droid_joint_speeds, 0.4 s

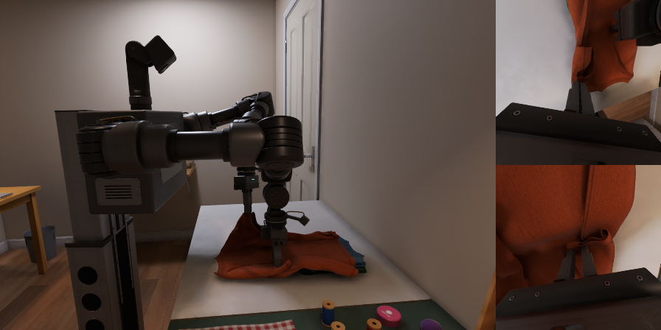R joints 93 5 -115 102 -70 -2 -1, 457 -76 23, 1 -8 -100, 10 -99 8, 14. L joints 108 17 -110 135 -58 -4 1, 367 80 137, 2 -20 -98, -41 -90 17, 2. Torso joints 715. Base. Camera 403 -848 468, -3 98 -18, 100 3 -2

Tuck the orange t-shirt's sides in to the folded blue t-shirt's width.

[-0.01, -0.06, 0.00, -0.04, -0.02, 0.00, 0.02, 0.74, 0.00, 0.00, 0.00, 0.00, 0.00, 0.00, 0.00, 1.00, 0.000, 0.000, 0.000, 0.000]
